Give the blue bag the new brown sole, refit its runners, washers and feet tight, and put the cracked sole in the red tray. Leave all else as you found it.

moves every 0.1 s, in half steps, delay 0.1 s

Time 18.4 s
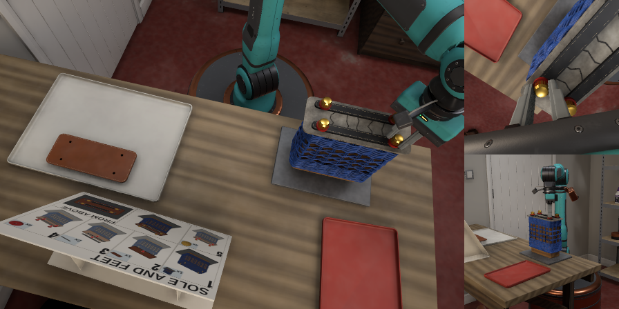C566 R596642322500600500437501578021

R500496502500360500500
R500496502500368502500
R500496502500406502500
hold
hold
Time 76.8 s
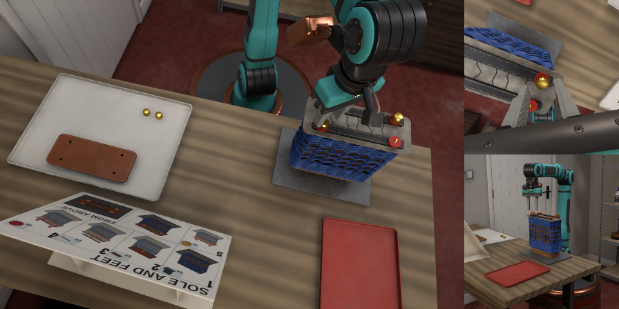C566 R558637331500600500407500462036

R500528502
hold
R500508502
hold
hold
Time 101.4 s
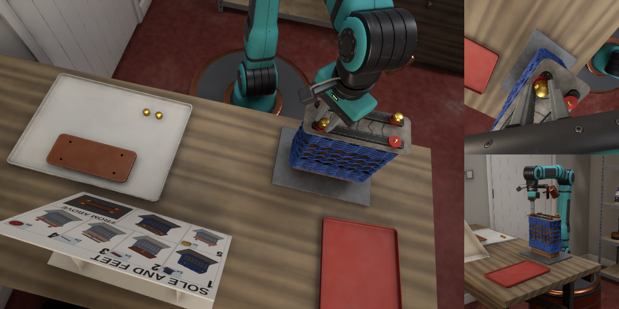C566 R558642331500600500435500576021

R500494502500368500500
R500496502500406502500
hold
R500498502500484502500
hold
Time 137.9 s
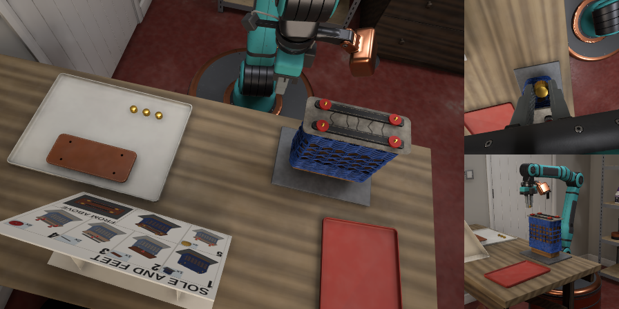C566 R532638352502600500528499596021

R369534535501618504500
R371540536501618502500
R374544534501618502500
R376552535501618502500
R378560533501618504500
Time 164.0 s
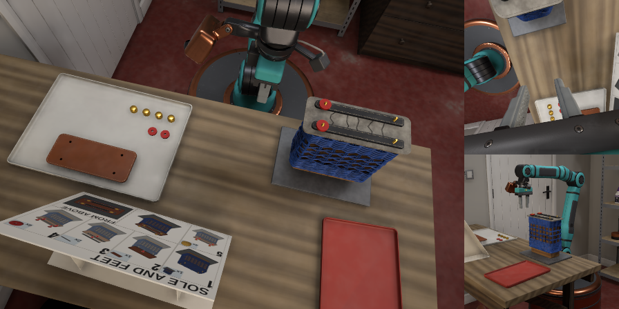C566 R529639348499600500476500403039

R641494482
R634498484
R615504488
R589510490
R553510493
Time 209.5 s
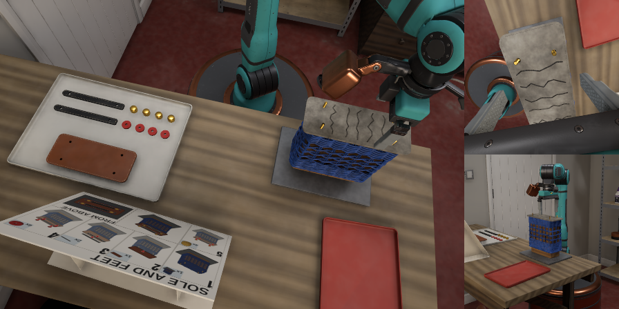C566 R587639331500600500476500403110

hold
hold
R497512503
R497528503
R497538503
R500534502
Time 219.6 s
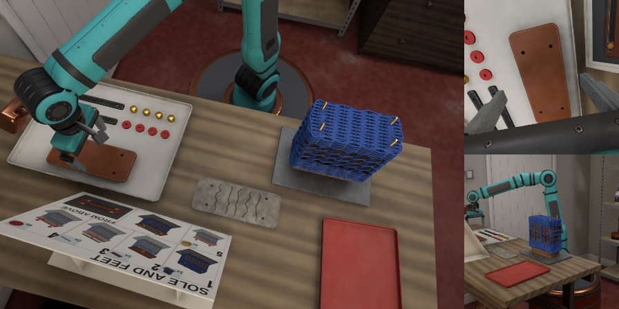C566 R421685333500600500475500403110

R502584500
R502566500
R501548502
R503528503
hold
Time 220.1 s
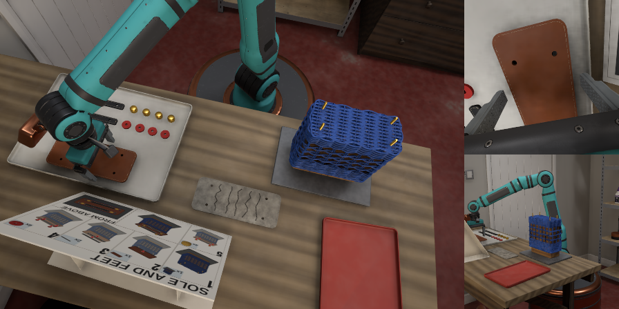C566 R421702333500600500475500403110

hold
hold
hold
R500496500498500500460
R500496500498500500460
R502496500500500500460
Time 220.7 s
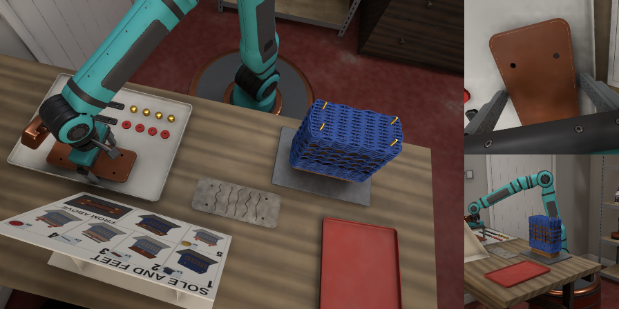C566 R421704333500600500475500403105

R501498502500500500490
R501498502500500500490
R501496502500500500490
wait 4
R504466501
R506434501
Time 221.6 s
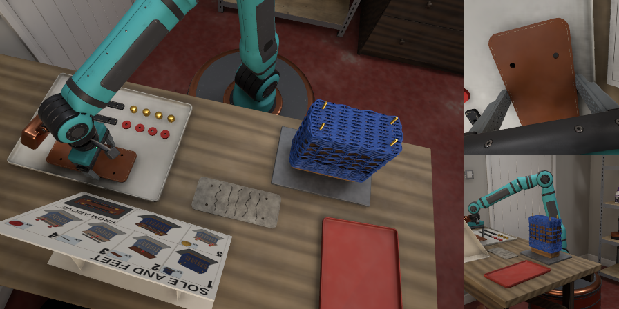C566 R421704333500600500475500403095

R512396501
R520378501
R533368500
R548370500
R566378500
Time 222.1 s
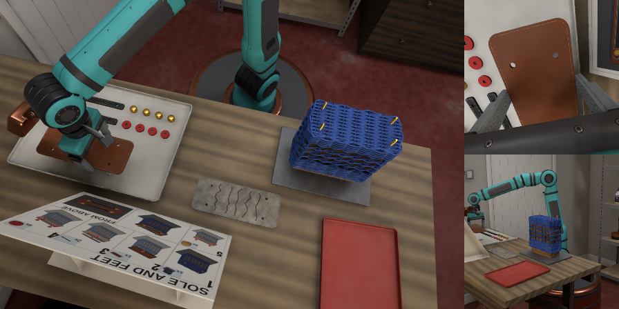C566 R424685333500600500475500403095

R579386499
R591394500
R601404499
R612416499
R618424499
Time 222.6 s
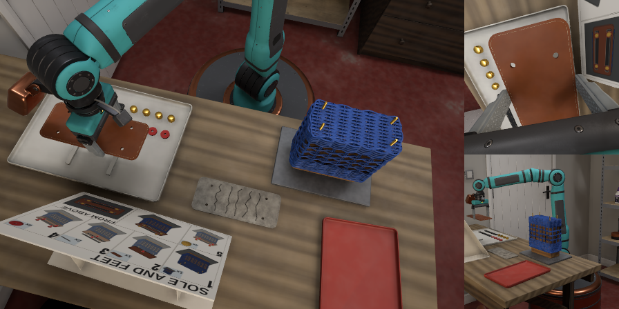C566 R441661333500600500475500403095

R624434500
R628442499
R632452498
R634458499500498498500
R634464499
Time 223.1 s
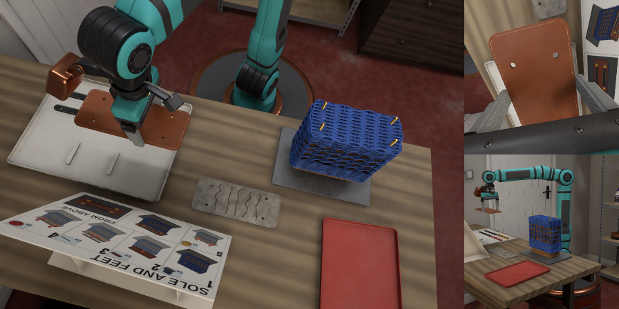C566 R467647333499600500475500403095

R636468499
R637474497
R639478498
R639482498
R639484498
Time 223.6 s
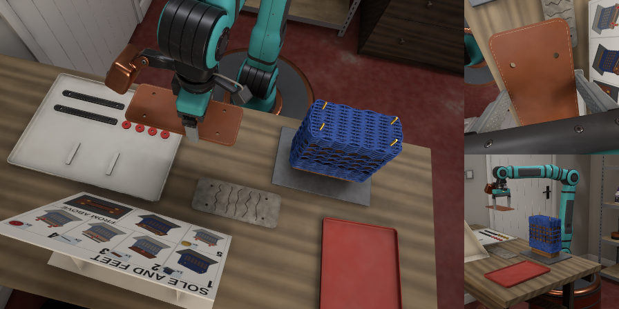C566 R495641332499600501475500403095

R639488498
R639492498
R639494498499498498500
R639496498
R641496498
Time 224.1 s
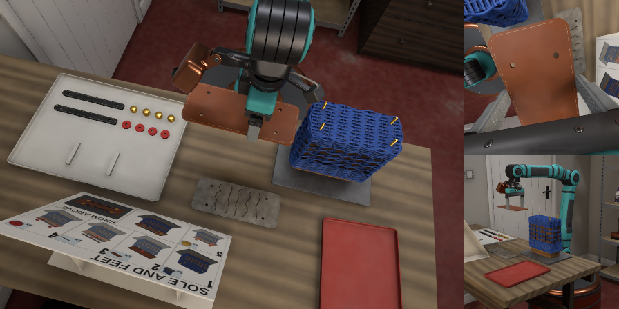C566 R525639332499600500476500403095

R641498498
R641498498
R639498498
R639498496
R639500496500498498500
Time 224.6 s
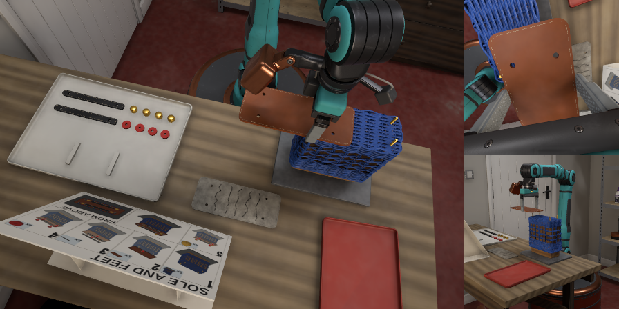C566 R554638332499600500476500403095

R637502497
R628502499
R603506499
R575510498
R543510501
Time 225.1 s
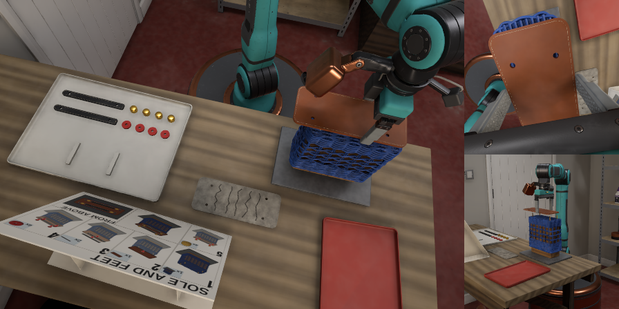C566 R581638331499600500477500403095

R520506501
hold
hold
hold
hold
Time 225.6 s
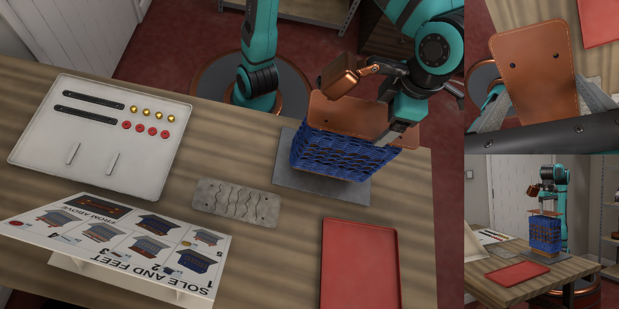C566 R587640331500600500477500403095

hold
hold
R497498503
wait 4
R498498501
R498500501
R498504501
R500506502
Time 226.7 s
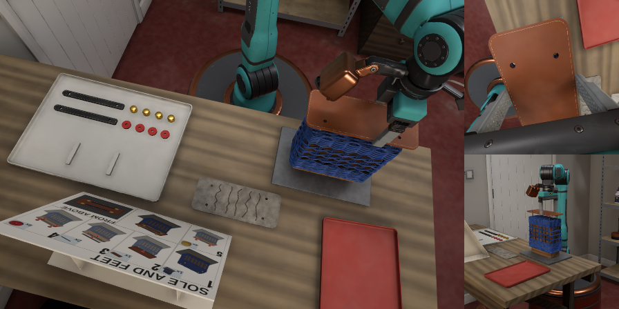C566 R587640331500600500477500403095

R500510502
R500510502
R500512502
R500512502
R500512502
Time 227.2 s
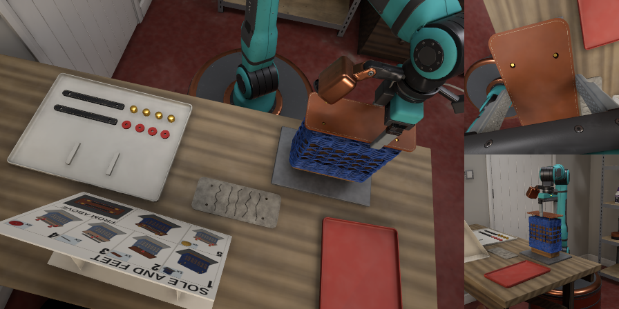C566 R587643331500600500477500403095

R500512502
R500512502
R500512502
R500510502
R497506503
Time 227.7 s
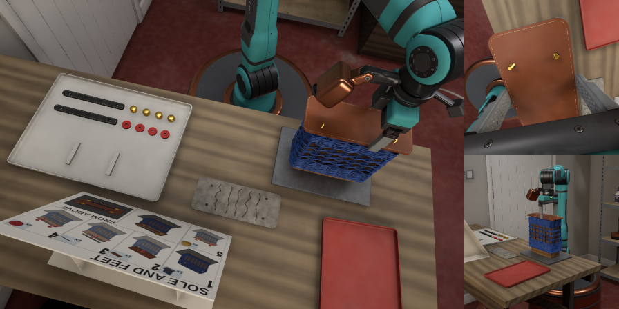C566 R587646331500600500477500403095

hold
hold
R500498502
hold
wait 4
R500498502500500500515
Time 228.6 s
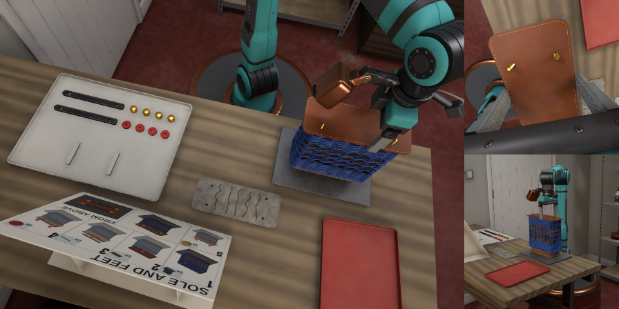C566 R587647331500600500477500403095

hold
hold
hold
R498480501
R498446501
R500434502
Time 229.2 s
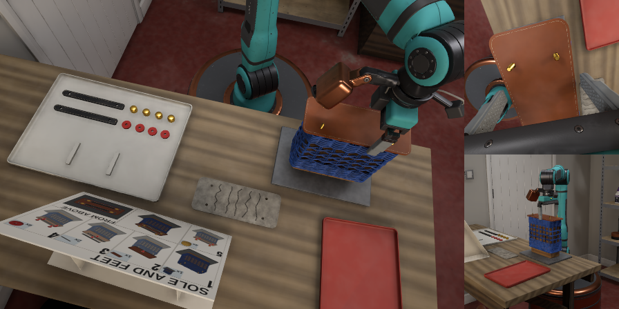C566 R587646331500600500477500403110

R499452504
hold
R500494502
hold
hold
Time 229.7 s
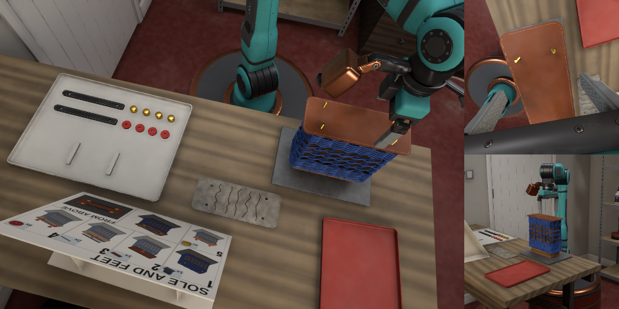C566 R587638331500600500477500403110

R470494511500500500460
R437490521500500500460
R401490533500500500460
R381494540500500500460
R369498543500500500468
R365500544
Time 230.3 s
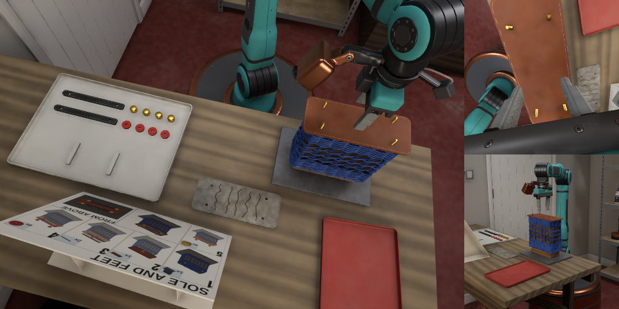C566 R573637335501600500477501403046

R363500544
R363502544
R363502544
R363504546499502504500
R363506546
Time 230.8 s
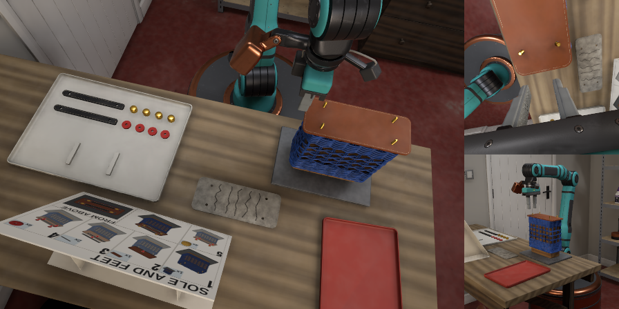C566 R544638344502600500477501403035

R363506544
R363508544
R363510544
R363512544
R363514544
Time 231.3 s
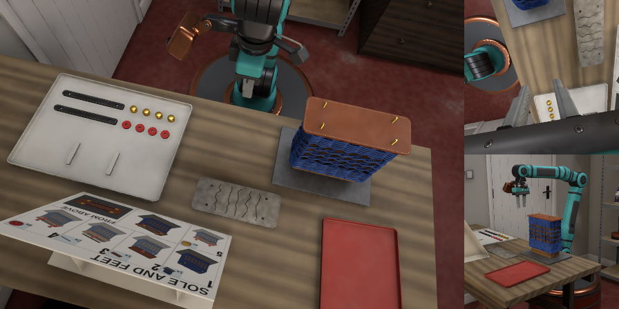C566 R515639352501600500476500403035

R363516544
R363518544
R363522544
R365524544
R365528544
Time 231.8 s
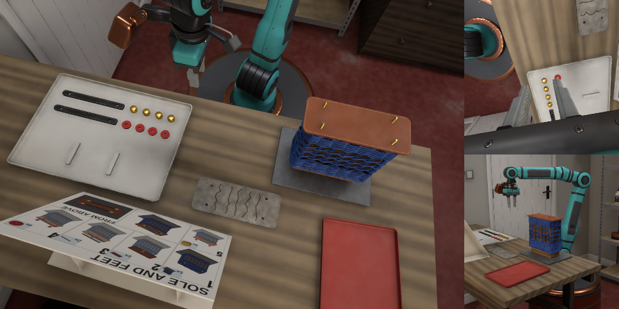C566 R489643360501600500476500403035

R365532544501502502500
R367536543
R367540543
R370546541
R372552542
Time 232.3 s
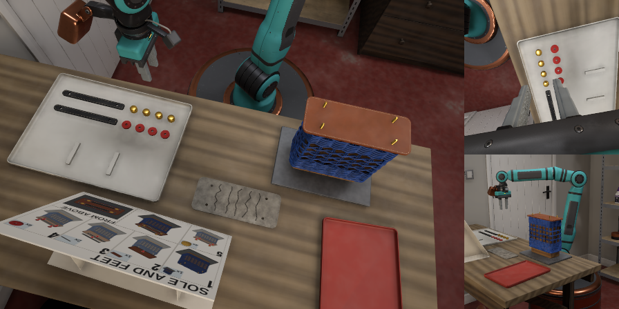C566 R458650369501600500475500403035

R376558541
R381566540
R387576538
R392586535
R403598531
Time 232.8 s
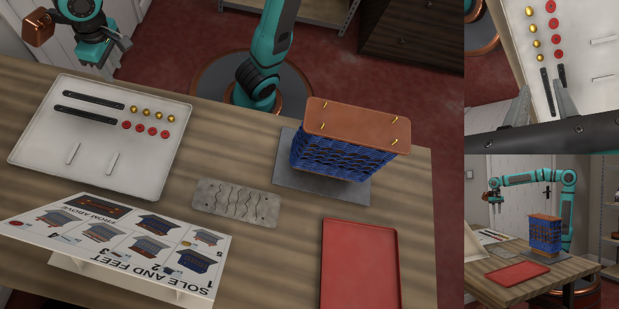C566 R434662376501600500475500403035

R417608526
R437616521
R453618515
R471606509
R484586506
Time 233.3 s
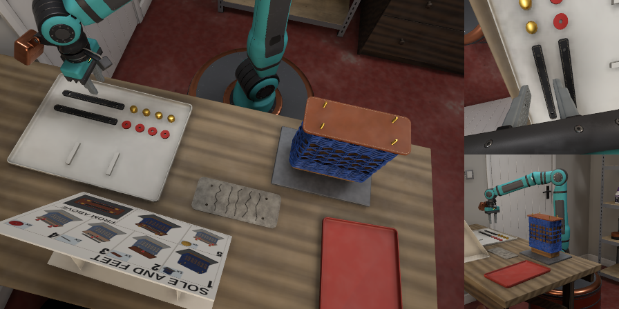C566 R415686382501600500475500403035

R495552505500502502500
R499524504
hold
hold
hold
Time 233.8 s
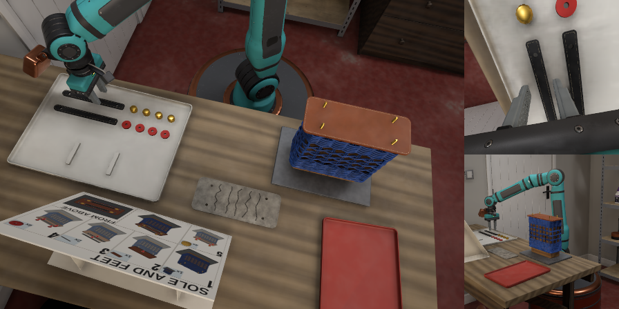C566 R413698383500600500475500403035

hold
hold
R502496500
R504496501
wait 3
R502514500
R502528500
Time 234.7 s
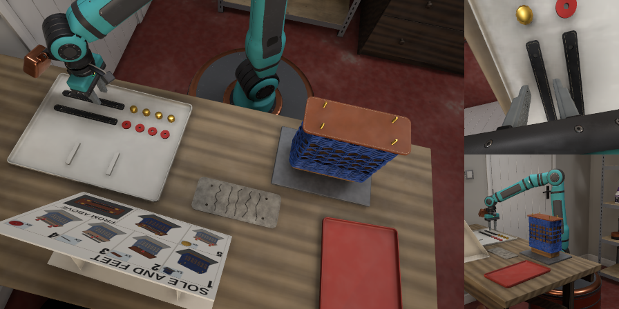C566 R413698383500600500474500403035

R500538500
R502536500
R501524502
hold
hold
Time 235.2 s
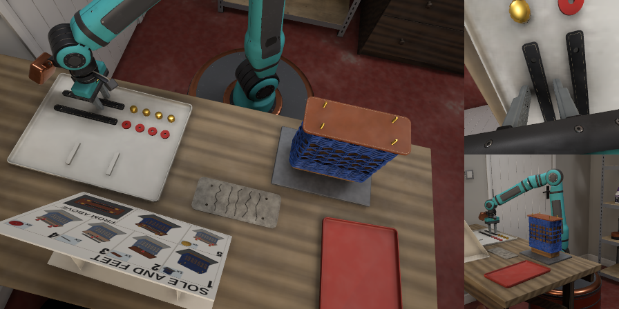C566 R413705383500600500474500403035

hold
R502498500500498500466
hold
hold
hold
hold
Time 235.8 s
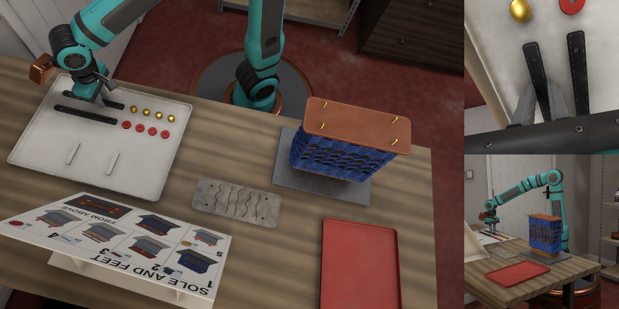C566 R413706383500600500475500403019

hold
R504466501
R506432500
R515396498
R526380496
R541372492
R557376488
